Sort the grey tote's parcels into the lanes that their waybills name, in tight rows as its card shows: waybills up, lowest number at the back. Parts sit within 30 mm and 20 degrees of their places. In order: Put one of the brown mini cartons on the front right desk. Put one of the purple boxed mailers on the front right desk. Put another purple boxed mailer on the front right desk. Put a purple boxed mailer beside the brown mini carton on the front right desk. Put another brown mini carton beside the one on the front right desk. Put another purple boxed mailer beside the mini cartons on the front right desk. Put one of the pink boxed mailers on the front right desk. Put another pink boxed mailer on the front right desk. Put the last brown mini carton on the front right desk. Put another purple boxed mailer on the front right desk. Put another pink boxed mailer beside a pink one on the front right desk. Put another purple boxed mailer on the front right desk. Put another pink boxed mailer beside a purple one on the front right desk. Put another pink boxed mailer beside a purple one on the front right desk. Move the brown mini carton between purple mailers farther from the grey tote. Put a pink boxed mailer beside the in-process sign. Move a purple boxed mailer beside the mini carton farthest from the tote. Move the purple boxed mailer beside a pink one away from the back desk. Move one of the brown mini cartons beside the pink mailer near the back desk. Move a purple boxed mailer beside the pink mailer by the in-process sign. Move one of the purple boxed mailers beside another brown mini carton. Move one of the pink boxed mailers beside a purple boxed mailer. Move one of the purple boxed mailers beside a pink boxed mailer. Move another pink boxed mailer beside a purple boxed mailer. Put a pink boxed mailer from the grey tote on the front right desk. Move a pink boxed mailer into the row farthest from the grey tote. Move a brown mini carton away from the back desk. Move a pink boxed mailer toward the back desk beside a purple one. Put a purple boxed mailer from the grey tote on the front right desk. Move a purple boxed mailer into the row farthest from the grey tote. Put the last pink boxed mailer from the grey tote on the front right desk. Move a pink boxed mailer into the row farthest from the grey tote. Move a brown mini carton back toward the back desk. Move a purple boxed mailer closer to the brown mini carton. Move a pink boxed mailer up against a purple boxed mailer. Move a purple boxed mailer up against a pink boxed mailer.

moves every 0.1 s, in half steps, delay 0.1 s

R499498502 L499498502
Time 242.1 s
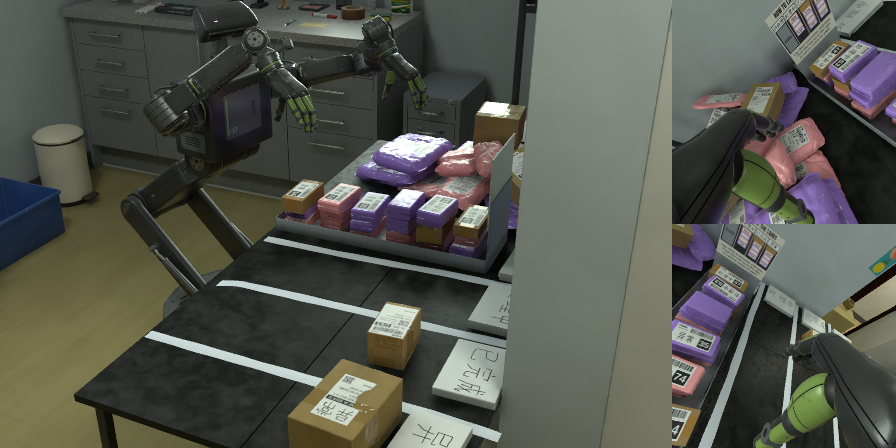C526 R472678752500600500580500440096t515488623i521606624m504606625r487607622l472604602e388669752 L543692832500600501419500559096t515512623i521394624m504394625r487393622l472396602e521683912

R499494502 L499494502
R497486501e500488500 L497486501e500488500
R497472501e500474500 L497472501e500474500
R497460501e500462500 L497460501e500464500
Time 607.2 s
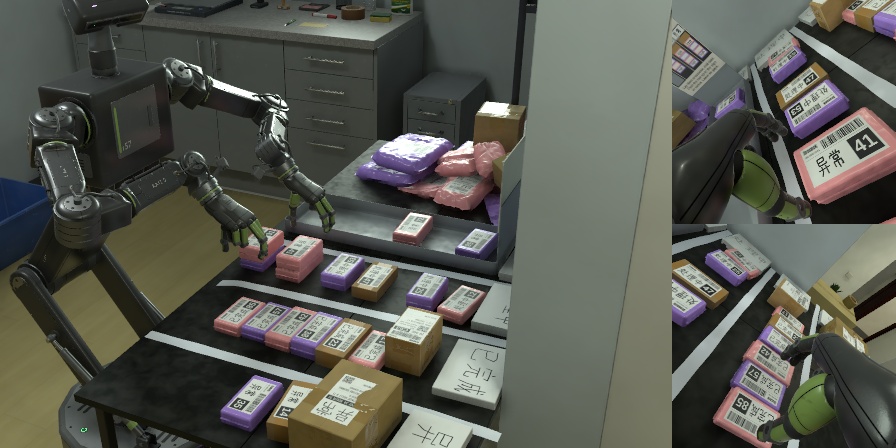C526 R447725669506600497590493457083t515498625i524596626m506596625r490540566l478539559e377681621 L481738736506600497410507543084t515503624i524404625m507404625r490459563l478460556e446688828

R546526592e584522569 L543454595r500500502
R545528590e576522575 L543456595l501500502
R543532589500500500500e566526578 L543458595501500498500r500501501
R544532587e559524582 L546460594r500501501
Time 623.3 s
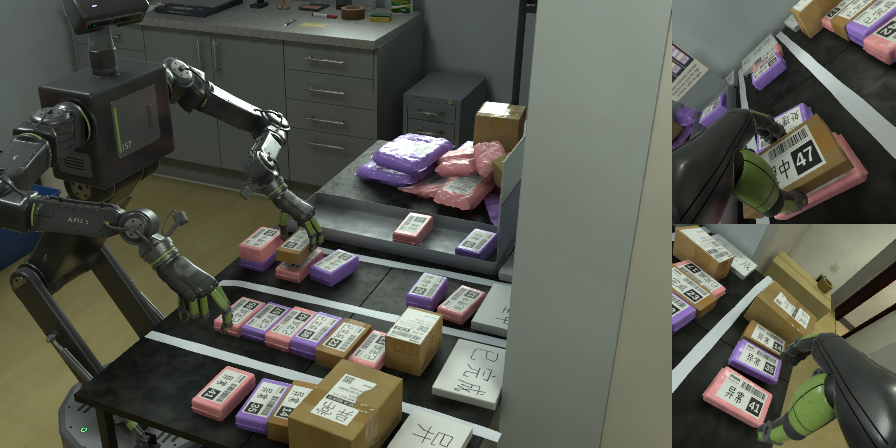C526 R433721589506600497590493457084t515498624i524596625m506596625r490540566l479539560e332663607 L472750718507600497410507543062t515493625i523416625m506416625r490458556l478459551e448703808

L499526504
L499514502
hold
hold
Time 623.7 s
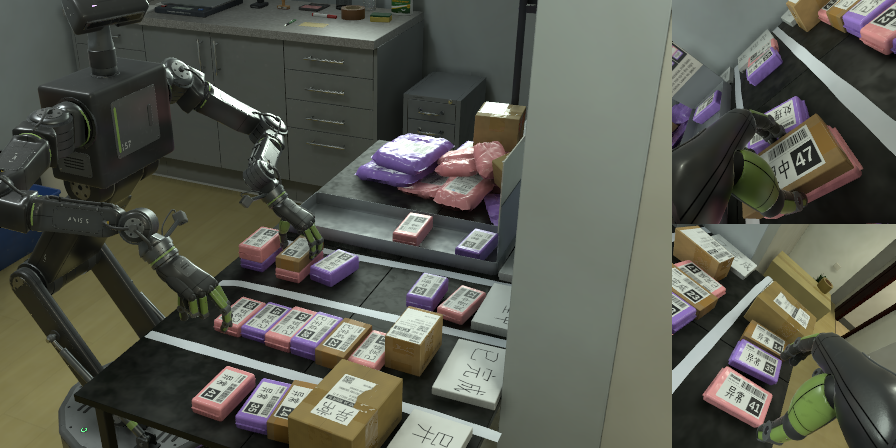C526 R433721589506600497590493457084t515498624i524596625m506596625r490540566l479539560e333663607 L472753718506600497410507543062t515493624i523416625m506416625r490458556l478459551e447704808

hold
L499502504t501482499i500509500m500508499
L499498504t500499500i500500501m500500501
Lt500502500i500498500m500498500
L499494504t500504500i500496500m500496500
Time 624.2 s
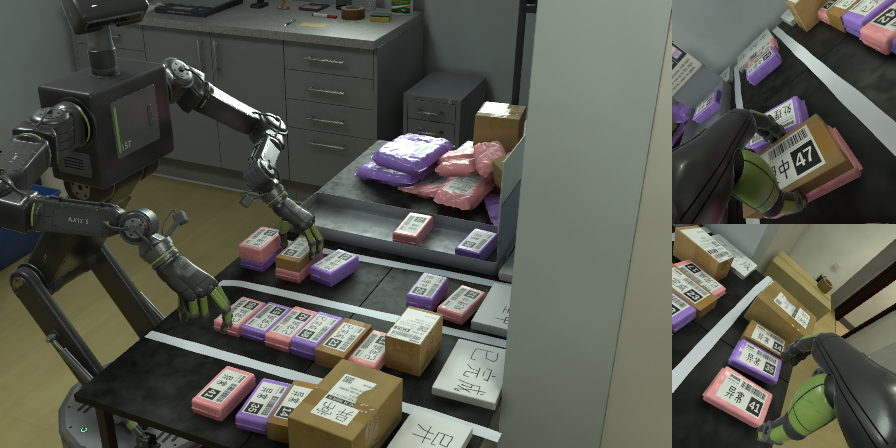C526 R433721589506600497590493457084t515498624i524596625m506596625r490540566l479539560e333663607 L472753718506600497410507543066t515495624i523415626m506415626r490458556l478459551e447704808

L494472504t500509499i500490499m500490499r500501502l500501501
L487444508t500509500i500489500m500489500r500502506l501502505
L464432519t500505500i500493500m500493500r500500505l500501504e512476515
L441436530r500500503
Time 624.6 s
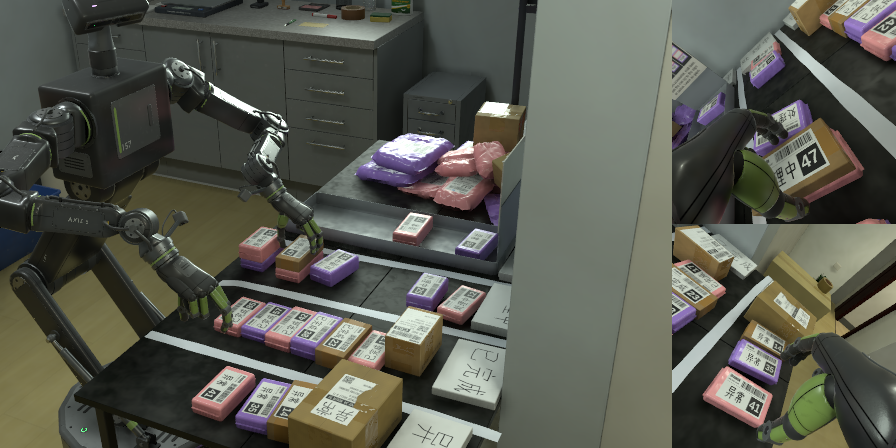C526 R433721589506600497590493457084t515498624i524596625m506596625r490540566l479539560e332663607 L468744719507600497410507543086t514504624i523403626m506404625r490459561l478460555e448701809

L422460541m501500500r500500502l501501504
L413488544t501499500r500500502l501501504
L420512540l501501504
L438522532r500500502
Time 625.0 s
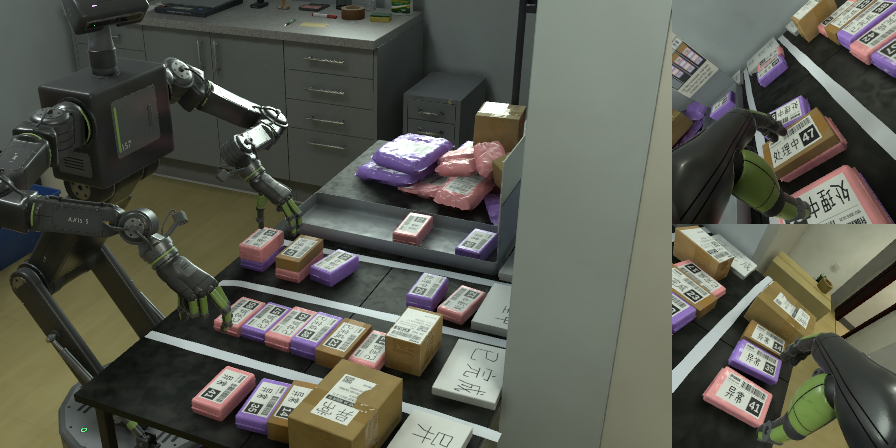C526 R433721589506600497590493457084t515498624i524596625m506596625r490540566l479539560e332663607 L453739727507600497410508543084t515503624i523404626m506404625r490459563l479461558e445703815

L466516518r500500502
L489506507r500500502
L499500502
Lr500501501
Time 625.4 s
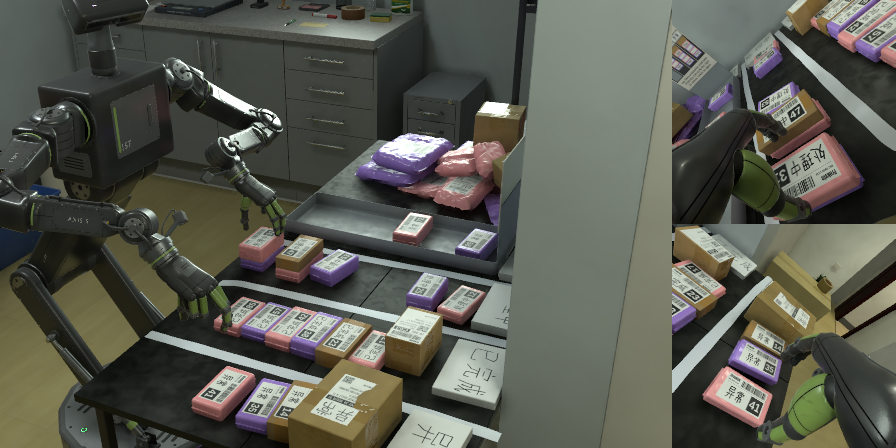C526 R433721589506600497590493457084t515498624i524596625m506596625r490540566l479539560e333663607 L447742730507600497410507543084t515503624i523404626m507404625r490459565l479461560e443704816

L499502502
L494520504e498500506
L491540507
L494550506
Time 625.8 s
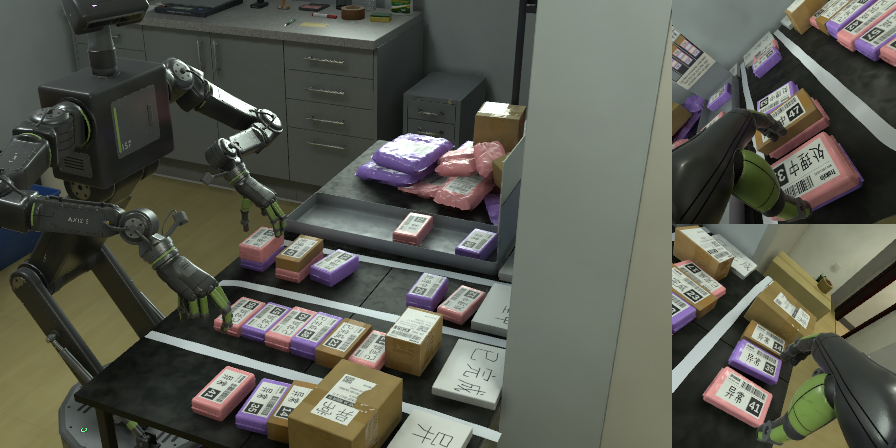C526 R433721589506600497590493457084t515498624i524596625m506596625r490540566l479539560e333663607 L446745730506600497410507543084t515503624i523404626m507404625r490460566l479461560e442705817

L497546503
L497526501
L499508504
hold
